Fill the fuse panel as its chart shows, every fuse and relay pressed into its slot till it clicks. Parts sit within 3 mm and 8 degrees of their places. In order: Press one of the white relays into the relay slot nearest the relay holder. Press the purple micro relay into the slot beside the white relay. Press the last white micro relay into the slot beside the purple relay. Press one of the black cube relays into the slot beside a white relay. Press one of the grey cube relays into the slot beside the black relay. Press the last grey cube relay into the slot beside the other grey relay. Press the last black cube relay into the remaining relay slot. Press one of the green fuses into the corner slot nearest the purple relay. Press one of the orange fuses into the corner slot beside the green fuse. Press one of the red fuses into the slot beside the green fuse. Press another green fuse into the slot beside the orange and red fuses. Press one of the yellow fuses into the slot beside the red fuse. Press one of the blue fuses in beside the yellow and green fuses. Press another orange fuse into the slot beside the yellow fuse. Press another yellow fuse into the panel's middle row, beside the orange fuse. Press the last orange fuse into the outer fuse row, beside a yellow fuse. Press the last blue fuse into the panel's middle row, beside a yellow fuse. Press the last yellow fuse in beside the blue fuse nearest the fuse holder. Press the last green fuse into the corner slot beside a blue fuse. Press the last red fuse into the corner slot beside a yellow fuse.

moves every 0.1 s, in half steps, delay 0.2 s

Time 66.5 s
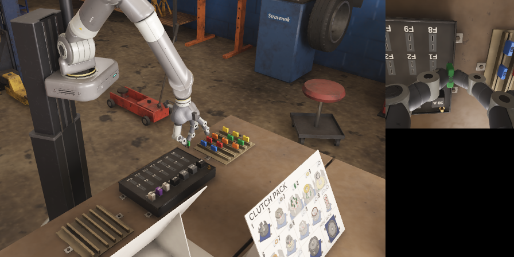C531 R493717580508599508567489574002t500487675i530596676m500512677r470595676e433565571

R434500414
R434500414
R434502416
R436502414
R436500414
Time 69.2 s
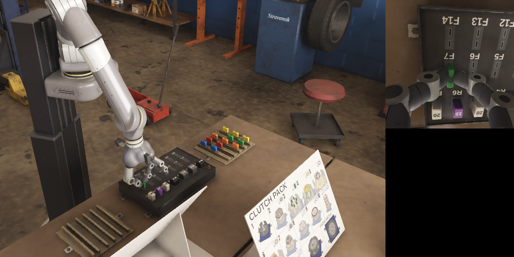C531 R456729533507599508567489574002t500488674i530596676m500513677r470595676e406575547

hold
R500514502t500524487m500461477
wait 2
R500506502t500513495m500479491
R500500502t500499500m500499500
R500498502t500499500m500501500
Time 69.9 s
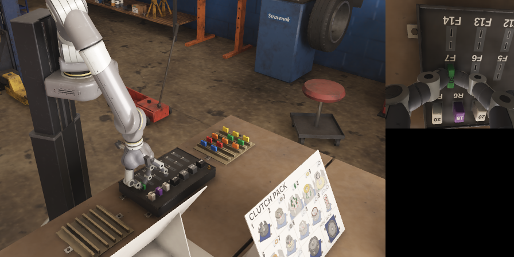C531 R456731533508599508567489574002t500488674i530595676m500513677r470595676e407576547

Rt500498500m500501500
hold
R500494500t500500499
R500472500
R505450506t500501499m500500499
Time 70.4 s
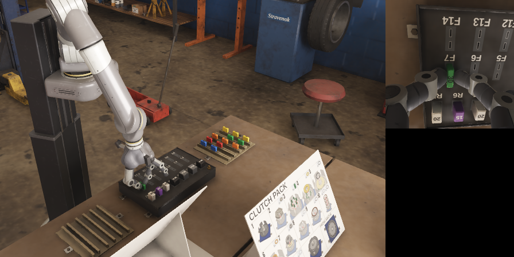C531 R456730533507599508567489574008t500484675i530595676m500515677r470595676e406575547

R523446528t500500499i500504498r500504498e490464527
R541458556t500498501i500516491m500501501r500516491e513470531
R557478573t500497501i500517491m500502501r500517491e541478532
R562494581t500496502i500516490m500502501r500516490e557488531
R564500580i500514490r500515489e561492532
